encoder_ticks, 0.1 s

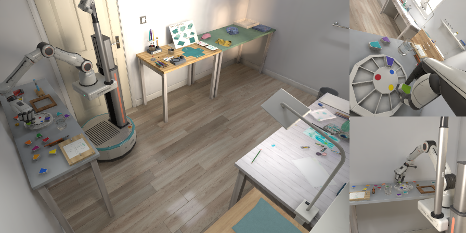R joints -2 43 78 -113 -82 73, 684 166 53, 17 9 -98, -34 94 3, 15, tips 22 39 176, 22 89 177, 10 64 89, -14 61 79, -31 59 72. Torso joints 508. Base. Camera 939 1868 1196, -58 -51 -64, -66 75 0
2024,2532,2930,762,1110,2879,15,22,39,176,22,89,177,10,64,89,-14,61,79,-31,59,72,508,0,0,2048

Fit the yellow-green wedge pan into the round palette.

2027,2528,2952,765,1138,2841,0,23,50,174,23,79,175,9,63,90,-14,60,79,-30,59,72,508,0,0,2048
